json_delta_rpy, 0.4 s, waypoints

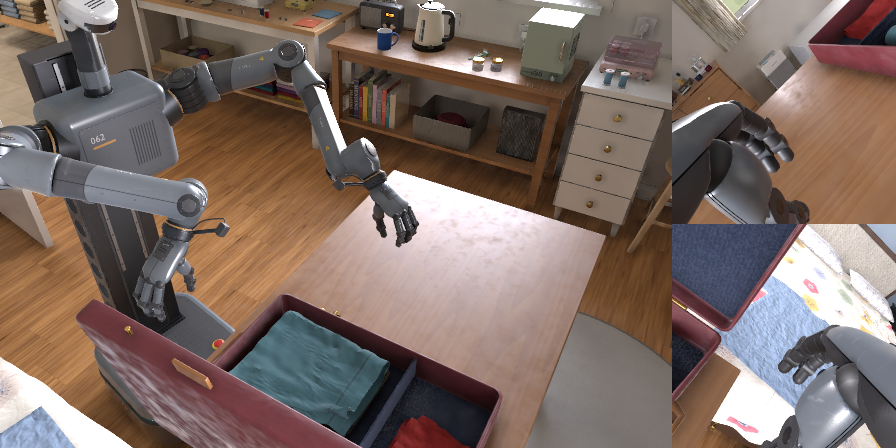R 539 -172 212, -1 1 -100, 15 -99 -1, 75, tips 16 1 124, 28 92 124, 6 92 124, -17 93 121. L 697 362 141, 14 0 -99, -99 4 -14, 40, tips 17 -18 124, 26 -75 124, 6 -75 124, -15 -75 121. Base. Camera 1357 -537 1054, -54 57 -62, 73 68 -2

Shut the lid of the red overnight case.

{"right": {"position": {"x": 9.1, "y": -33.0, "z": 29.5}, "rotation": {"roll": 3.7, "pitch": -8.7, "yaw": 1.9}, "grip": 0.94, "thumb": {"thumb_x": 0.0, "thumb_y": -7.9, "thumb_z": 0.0}, "index": {"index_x": 1.0, "index_y": 6.9, "index_z": 0.0}, "middle": {"middle_x": 0.0, "middle_y": 7.9, "middle_z": 0.0}, "ring": {"ring_x": -1.0, "ring_y": 6.9, "ring_z": 0.0}}, "left": {"position": {"x": 0.2, "y": -20.4, "z": -8.6}, "rotation": {"roll": -10.3, "pitch": -0.4, "yaw": 0.5}, "grip": 0.37, "thumb": {"thumb_x": 0.1, "thumb_y": -2.9, "thumb_z": -0.2}, "index": {"index_x": 0.0, "index_y": 2.1, "index_z": 0.0}, "middle": {"middle_x": 0.0, "middle_y": 0.9, "middle_z": 0.0}, "ring": {"ring_x": 0.0, "ring_y": 2.0, "ring_z": 0.0}}}
